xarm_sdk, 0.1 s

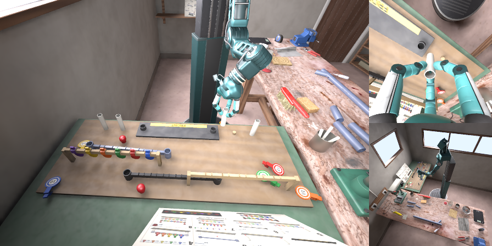R 454 -171 147, 2 1 -100, 27 96 1, 15, tips 0 -17 151, 13 8 151, -13 8 151. Base. Camera 913 -495 612, -68 21 -71, 29 96 1
arm.set_servo_cartesian([454.3, -170.7, 147.0, 179.2, 1.1, 164.4])
arm.set_gripper_position(89)
arm.move_thumb(0.0, -17.0, 151.3)
arm.move_index(13.5, 7.8, 151.3)
arm.move_middle(-13.4, 7.7, 151.2)
base.move(0.0, 0.0, 0.0)

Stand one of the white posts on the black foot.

arm.set_servo_cartesian([445.4, -196.4, 137.9, 179.8, 0.7, 161.4])
arm.set_gripper_position(5)
arm.move_thumb(0.0, -2.9, 144.1)
arm.move_index(-5.5, -3.0, 139.9)
arm.move_middle(5.6, -3.1, 139.8)
